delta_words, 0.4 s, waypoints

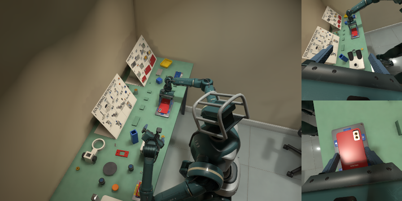R 80 1413 1236, -17 86 -49, -95 -1 31, 78. L -7 1079 734, 10 52 85, 76 51 -41, 110. Base. Camera 1451, -2 74 67, 100 3 0

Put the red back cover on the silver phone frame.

R down 3 close 6 B500500500
